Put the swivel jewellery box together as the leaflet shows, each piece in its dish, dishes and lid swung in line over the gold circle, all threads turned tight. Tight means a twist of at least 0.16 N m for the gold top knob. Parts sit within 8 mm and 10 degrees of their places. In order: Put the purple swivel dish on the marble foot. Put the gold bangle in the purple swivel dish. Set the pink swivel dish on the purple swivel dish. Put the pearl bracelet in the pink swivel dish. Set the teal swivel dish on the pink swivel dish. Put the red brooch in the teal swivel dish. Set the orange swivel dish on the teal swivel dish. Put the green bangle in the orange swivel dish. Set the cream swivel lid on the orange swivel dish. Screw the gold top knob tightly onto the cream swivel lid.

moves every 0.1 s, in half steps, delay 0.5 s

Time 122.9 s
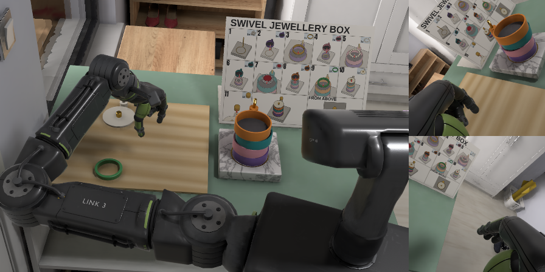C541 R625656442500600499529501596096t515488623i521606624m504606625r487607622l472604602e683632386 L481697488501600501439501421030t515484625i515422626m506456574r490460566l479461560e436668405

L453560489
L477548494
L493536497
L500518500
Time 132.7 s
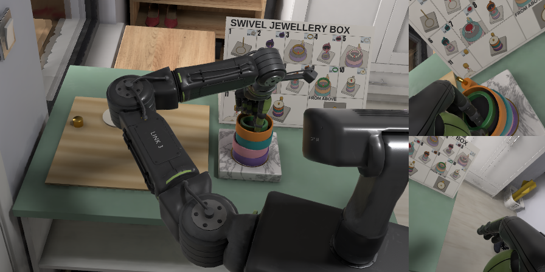C541 R625656443500600499529501596096t515488623i521606624m504606625r487607622l472604602e683632385 L547700498502598479509479403000t516463624i516446624m507455563r490457556l478459551e476655457

L500476500i499494501m500501508r500502507l501502506
L500462498m500500504r500501504l500501504
L498452500m499499504r500499503l500500503
L487456504m499500502r500500502l500500502
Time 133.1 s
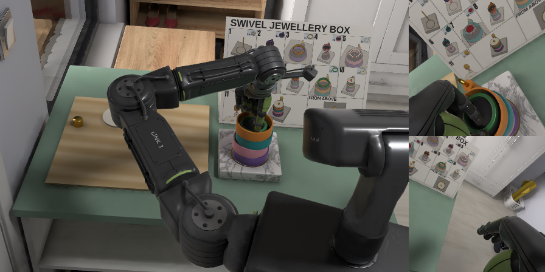C541 R625656442500600499529501596096t515488623i521606624m504606625r487607622l472604602e683632385 L547699499502598479508479403003t515467624i517442625m507455563r490457556l478459551e476655457

L469468510m500500502e486486489
L447484522502502500500m500500502e465496479
L426494535504502501500m500500502r500501502l500500501
L411502540504504501500m500500502
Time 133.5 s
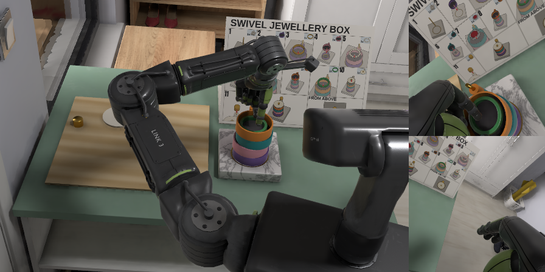C541 R625656443500600499529501596096t515488623i521606624m504606625r487607622l472604602e683632385 L547692499502598479508479403011t515472625i516434626m507456570r490459563l478460557e477653457

L404506543506506499500t500504500i500496500
L402512542506506499500l501501501
L402514542508506502500
L404518543510508502500
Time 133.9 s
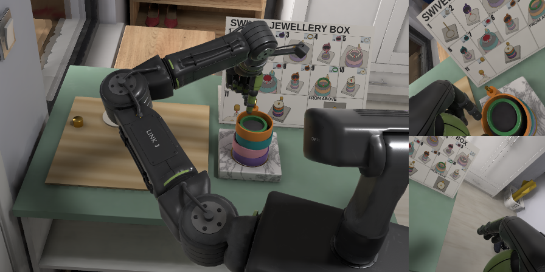C541 R625656442500600500529501596096t515488623i521606624m504606625r487607622l472604602e683632385 L538687503501598480508480402011t515472625i516434626m506456573r490459564l478460558e473651455

L405520541510510500500e464514467
L405522541510510500500
L407522541510510500500
L407528541510508500500
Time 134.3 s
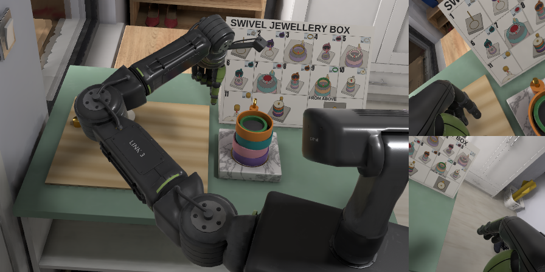C541 R625656443500600499529501596096t515488623i521606624m504606625r487607622l472604602e683632385 L517689513501599484503484401016t515475625i516431626m506456574r490460566l479461559e463655448

L407530541510508500500
L411532540508508502500
L411536538508506502500
L413542538506504499500
